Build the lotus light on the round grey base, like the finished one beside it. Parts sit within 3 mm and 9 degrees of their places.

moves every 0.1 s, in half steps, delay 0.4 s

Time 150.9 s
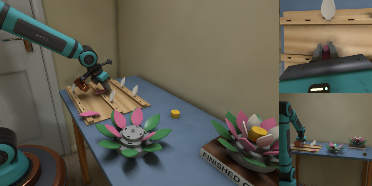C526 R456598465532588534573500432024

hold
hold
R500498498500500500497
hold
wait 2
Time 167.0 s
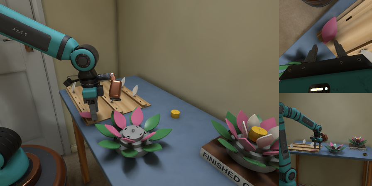C526 R455593394513599498488503599055

R480482505506516476500
hold
hold
hold
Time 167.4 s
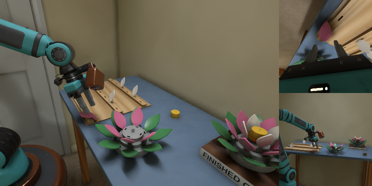C526 R450588396541591494511502599055

hold
hold
hold
R500500498
hold
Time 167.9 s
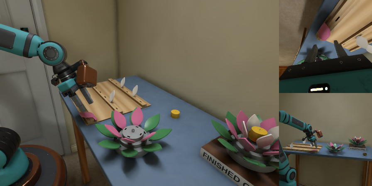C526 R449587396545589494514500599055

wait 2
R496512500496512498500
R492526501492526497500
R490542503490536497500
R490548503490536497500
R494546502492526497500
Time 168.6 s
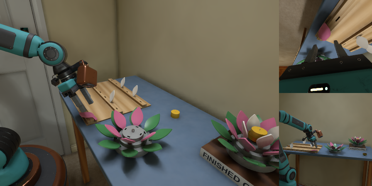C526 R449587396545589493516500599055

R496540500
R498524500
hold
R498502500
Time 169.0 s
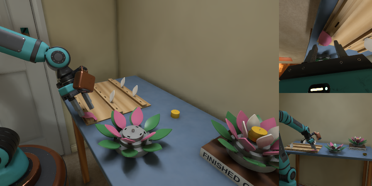C526 R447595396544587479535505593055

hold
R498500498500500500481
hold
R500498500
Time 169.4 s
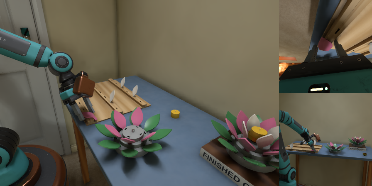C526 R447598396543587477537506593055

hold
hold
hold
R498480498
